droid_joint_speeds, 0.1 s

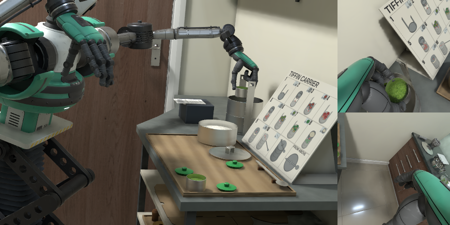R joints 121 100 -57 137 -81 103 -133, 327 -335 311, -1 0 -100, 98 -18 -1, 96, tips 15 -12 123, 21 106 124, 4 106 125, -13 107 122, -28 104 102. L joints 124 78 -109 59 120 -68 -21, 542 567 167, -4 -30 -95, -100 4 3, 31, tips 15 -15 124, 15 -76 125, 6 -45 63, -10 -43 56, -22 -42 51. Torso joints 185. Base. Camera 838 -1458 535, -26 94 -23, 95 29 8

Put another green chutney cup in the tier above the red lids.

[0.00, 0.00, 0.00, 0.00, 0.00, 0.00, 0.00, 0.00, 0.000, 0.000, 0.000, 0.000, 0.000, 0.000, 0.000, 0.000, 0.000, 0.000, 0.000, 0.000, 0.000, 0.000, 0.000, -0.12, -0.03, -0.12, -0.01, 0.16, 0.19, -0.10, 0.83, 0.000, 0.000, 0.000, 0.000, 0.000, 0.000, 0.000, 0.000, 0.000, 0.000, 0.000, 0.000, 0.000, 0.000, 0.000, -0.001, 0.000, 0.000, 0.00]
